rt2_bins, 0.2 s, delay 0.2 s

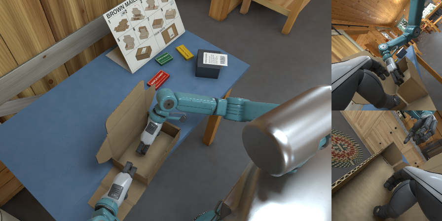R 510 20 838, 13 3 -99, -13 99 1, 53, tips 15 12 124, 21 79 125, 4 82 125. L 434 194 942, 25 -48 -84, -28 79 -54, 55, tips 15 -11 124, 21 -81 125, 4 -81 125. Base. Camera 151 387 1823, 35 -45 -82, -77 -64 3

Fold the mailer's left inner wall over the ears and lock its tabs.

0 129 128 128 126 147 128 106 128 128 128 128 128 128 128 128 128 118 139 118 105 116 138 109 128 128 128 128 128 128 128 128 128 128 128 128
